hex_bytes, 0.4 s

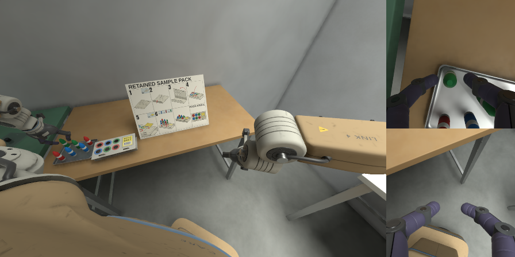R 173 444 281, 10 84 53, 99 -1 -17, 28, tips 0 -23 146, 0 22 146. L -670 514 418, -16 94 30, 88 0 48, 34, tips 0 26 146, 0 -24 147. Base. Camera 571, 0 71 70, 100 0 0

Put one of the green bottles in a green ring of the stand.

800800800800800800C5F8008008008008008007F7800802800800800C818007BF80080084E801800800800
